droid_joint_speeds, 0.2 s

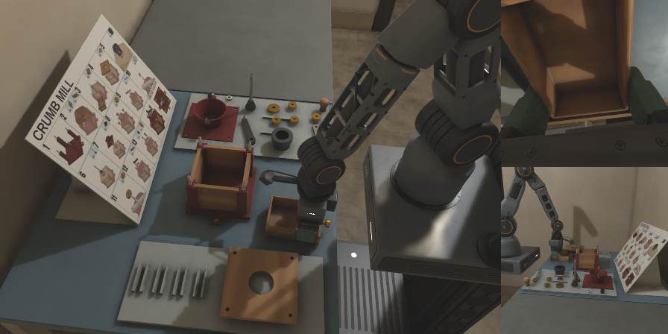R joints -24 15 141 0 24 28, 321 117 37, 0 0 -100, -7 -100 0, 82. Torso joints 520. Base. Camera 399 614 782, 7 -64 -77, -99 -12 2

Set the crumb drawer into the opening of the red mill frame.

[0.28, -0.18, 0.00, 0.00, 0.19, -0.37, 0.23, 0.000, 0.000, 0.000, 0.00]
